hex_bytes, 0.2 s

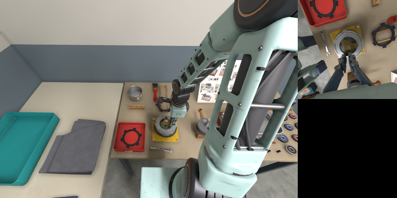R 130 631 353, -1 100 0, 2 0 100, 9. Base. Camera 753, 0 77 63, 100 0 0

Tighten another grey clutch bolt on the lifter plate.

80F7DA80280A7E7D4CF36800800800
